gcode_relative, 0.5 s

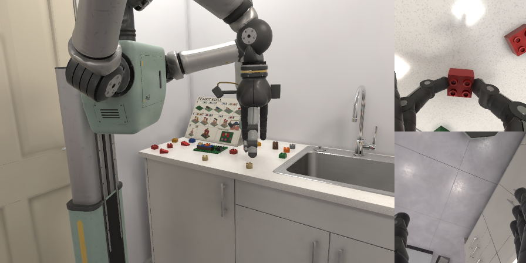R 462 -231 293, 0 0 -100, 0 100 0, 126, tips 0 -75 145, 23 74 147, 0 74 147, -23 74 147. L 413 560 63, 2 -3 -100, -27 96 -3, 25, tips 0 22 144, 23 -87 141, 0 -20 146, -23 -89 140. Base. Camera 476 -904 468, -21 95 -22, 98 21 -3

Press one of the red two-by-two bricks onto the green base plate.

T1 G91 G1 X0.2 Y0.3 Z0.0
T2 G91 G1 X-99.2 Y70.4 Z5.0 A-0.2 B-0.1 C21.6 S9.7
T2 M100 (ring) 0.0 1.4 0.9
